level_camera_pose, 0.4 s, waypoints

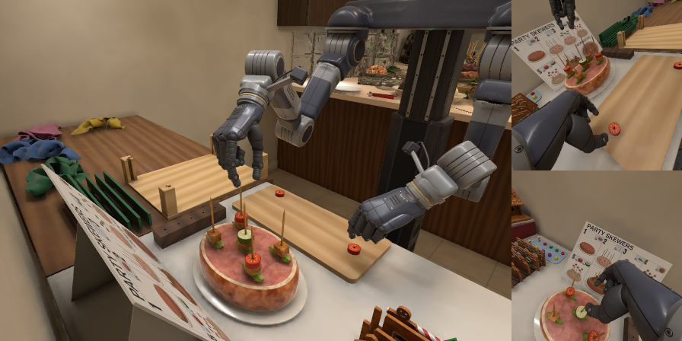R -16 247 496, 15 95 -27, -68 -10 -73, 22, tips 15 21 124, 16 73 126, 6 44 74, -10 40 66, -21 39 60. L 245 402 531, -11 95 28, 97 5 22, 24, tips 15 -20 125, 15 -74 126, 6 -44 74, -10 -40 66, -22 -39 59. Base. Camera 489, 0 43 90, 100 -1 0
R496562374515595473432490427022t500500500i500500500m500500500r500500500l500500500 L561601383489595528597505522024t500500500i500500500m500500500r500500500l500500500 B500500500

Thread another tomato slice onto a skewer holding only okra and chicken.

R490563412508593465443475421022 L561605385493595530598500522024
